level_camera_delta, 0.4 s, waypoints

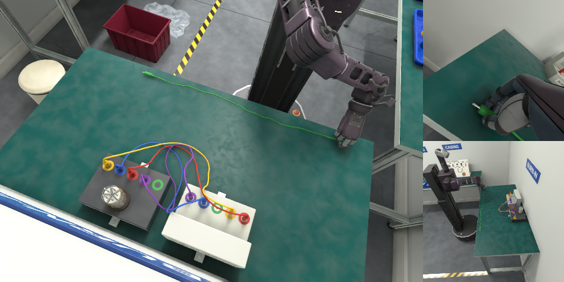R 479 701 359, 7 100 -3, -37 0 -93, 7, tips 12 29 104, 20 48 106, 5 49 105, -8 34 52, -18 33 48. Base. Camera 713, 5 90 44, 100 -6 0

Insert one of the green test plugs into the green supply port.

R496460503501500500493t503525489i497486494m499489495r499500497l500500497 B500500500
